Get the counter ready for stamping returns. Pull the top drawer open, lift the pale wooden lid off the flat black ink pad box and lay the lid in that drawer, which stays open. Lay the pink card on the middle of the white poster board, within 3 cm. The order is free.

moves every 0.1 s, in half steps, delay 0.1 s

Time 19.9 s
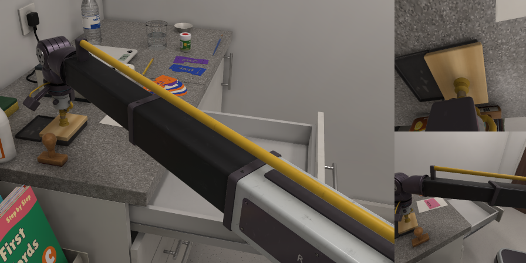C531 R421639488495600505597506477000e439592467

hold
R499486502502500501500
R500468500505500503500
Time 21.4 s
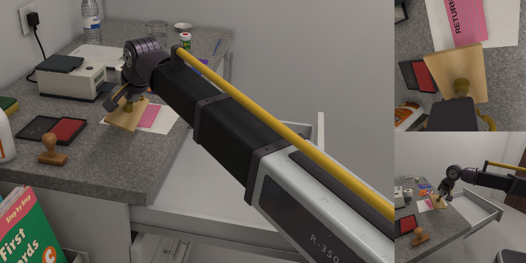C531 R465625484473588540592535484000e491585444

R625502488500502493500
R625504488498502492500
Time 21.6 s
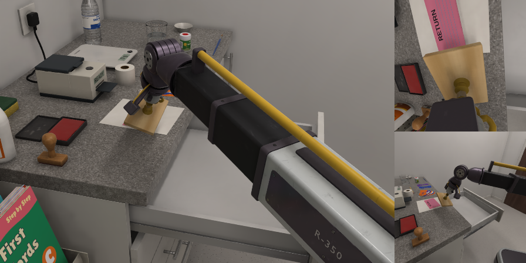C531 R477625483476588540593533484000e501585442

R628504488495502492500
R630510489490502489500
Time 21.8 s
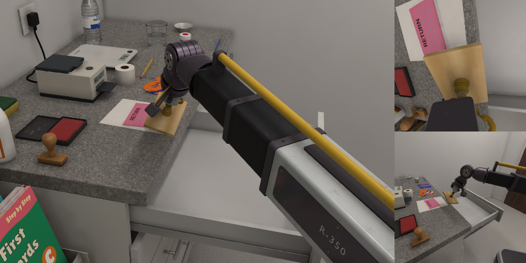C531 R488626482478589540594531483000e511585440

R625520488484500488500
R621534491480500487500
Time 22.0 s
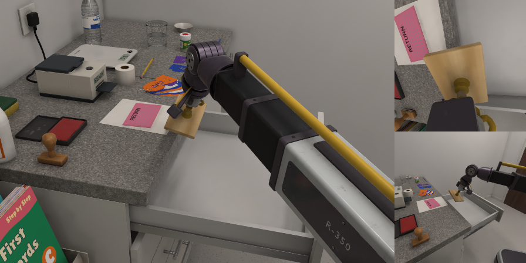C531 R500627480481591538594528482000e520585440

R610556490477500488500
R598574490475500487500
